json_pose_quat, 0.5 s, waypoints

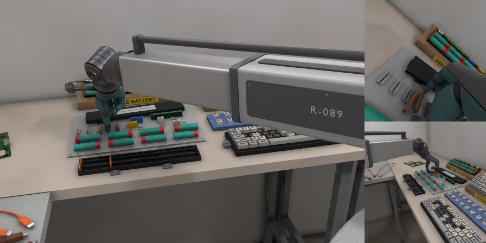R 847 252 15, 0 0 -100, 95 -31 0, 26, tips 15 15 122, 15 77 123, 6 36 86, -8 31 78, -18 33 70. Base. Camera -117 513 494, 80 -41 -44, -47 -88 -4
{"arm": {"position": [0.847, 0.252, 0.015], "rotation": [0.001, -0.811, -0.585, 0.002], "gripper": 0.026, "thumb": [0.015, 0.015, 0.122], "index": [0.015, 0.077, 0.123], "middle": [0.006, 0.036, 0.086], "ring": [-0.008, 0.031, 0.078], "little": [-0.018, 0.033, 0.070]}, "base": [0.000, 0.000, 0.000]}

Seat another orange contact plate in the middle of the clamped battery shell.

{"arm": {"gripper": 0.017, "thumb": [0.016, 0.022, 0.121], "index": [0.016, 0.066, 0.122], "middle": [0.006, 0.035, 0.084], "ring": [-0.008, 0.031, 0.076], "little": [-0.018, 0.032, 0.069]}}
